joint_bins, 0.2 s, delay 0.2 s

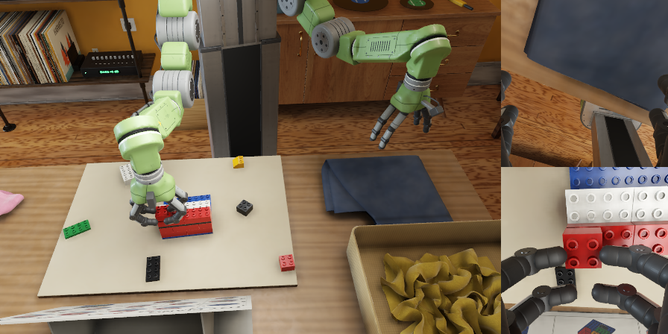R joints 16 6 41 66 116 152 18, 521 -324 100, -2 -1 -100, 12 99 -1, 25, tips 18 -21 131, 18 20 131, -18 14 129, -18 -15 129. L joints 21 -28 82 62 115 155 -164, 427 327 143, 0 0 -100, 20 -98 0, 126, tips 18 74 147, 18 -74 147, -18 -74 147, -18 74 147. Torso joints 731. Base. Camera 1120 -236 824, -69 15 -71, 23 97 -2

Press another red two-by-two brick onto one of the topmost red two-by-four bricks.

128 130 121 129 132 122 133 22 128 129 127 128 126 128 128 127 128 128 129 128 127 129 127 127 128 128 128 255 128 128 128 128 128 128 128 128 128 128 128 128 128 128 128 128
